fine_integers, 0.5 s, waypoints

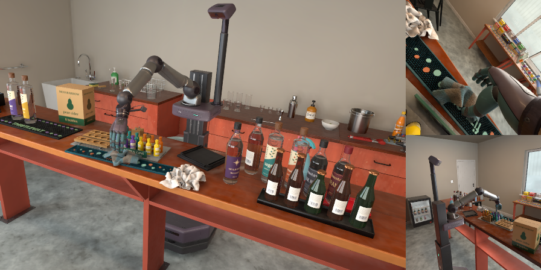R 756 -46 94, 0 0 -100, 92 40 -1, 75, tips 15 1 124, 21 92 126, 4 90 125, -13 88 122, -28 89 109. Base. Camera 1827 760 674, -88 -32 -35, -37 92 9
75648,-4597,9352,-17264,-26223,81,7524,1458,79,12441,2112,9173,12555,417,9034,12529,-1306,8826,12223,-2830,8925,10927,0,0,0

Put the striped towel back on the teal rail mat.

76987,-15890,7398,-20106,-23053,1360,7349,1497,214,12456,2104,9136,12581,375,9090,12515,-1292,9139,12183,-2717,9236,10836,-2,12,0
